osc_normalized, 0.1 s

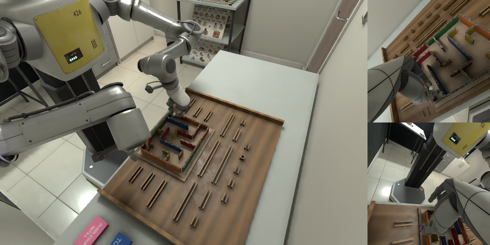R 520 -222 165, 0 0 -100, -87 49 0, 39, tips 12 12 134, 16 89 135, 7 47 80, -11 44 71. L 520 52 83, -35 8 -93, -94 -4 35, 3, tips 16 -37 134, 17 -64 135, 7 -48 69, -11 -46 62. Base. Camera 865 -427 698, -35 55 -76, 86 50 -3

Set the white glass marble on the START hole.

[0.000, 0.002, 0.000, 0.000, 0.000, 0.000, 0.19, 0.000, 0.000, 0.000, 0.000, 0.000, 0.000, 0.000, 0.000, 0.000, 0.000, 0.000, 0.000, 0.000, 0.000, 0.000, 0.000, 0.000, 0.000, 1.00, 0.000, 0.000, 0.000, 0.000, 0.000, 0.000, 0.000, 0.000, 0.000, 0.000, 0.000, 0.000, 0.000, 0.000, 0.000]
